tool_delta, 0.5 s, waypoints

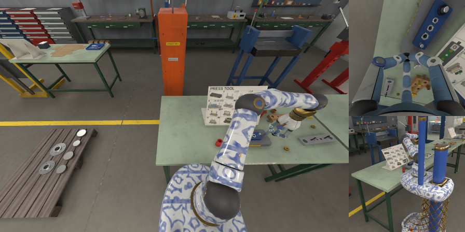R 607 597 373, 0 100 0, 6 0 100, 9, tips 0 -11 144, 12 6 145, -11 6 145. Base. Head 0 50. Camera 1604, 0 76 65, 100 0 0

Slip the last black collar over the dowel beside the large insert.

R526546537500500481497t500517490i476487483m523487483 B500500500 E499500
